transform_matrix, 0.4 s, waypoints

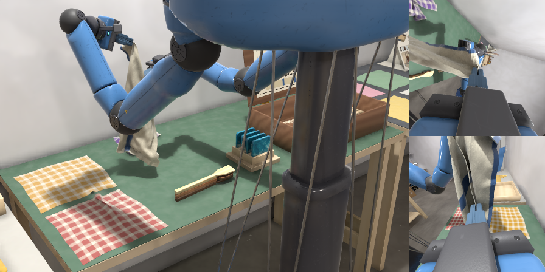R 616 72 1141, -24 96 -14, 97 24 1, 2. L 610 115 1280, 24 -87 -44, 12 -42 90, 2. Base. Camera -818 840 1678, 74 -53 -42, -59 -81 -1
right matrix: -0.040 0.970 -0.241 0.616 0.134 0.244 0.960 0.072 0.990 0.006 -0.139 1.141; gripper: 0.002
left matrix: 0.964 0.116 0.239 0.610 0.266 -0.420 -0.868 0.115 0.000 0.900 -0.435 1.280; gripper: 0.002
base: 0.000 0.000 0.000

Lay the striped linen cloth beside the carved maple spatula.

right matrix: -0.093 0.982 -0.167 0.615 0.218 0.184 0.958 0.058 0.971 0.053 -0.232 1.144; gripper: 0.003
left matrix: 0.933 0.168 0.317 0.611 0.359 -0.421 -0.833 0.112 -0.007 0.891 -0.453 1.279; gripper: 0.003
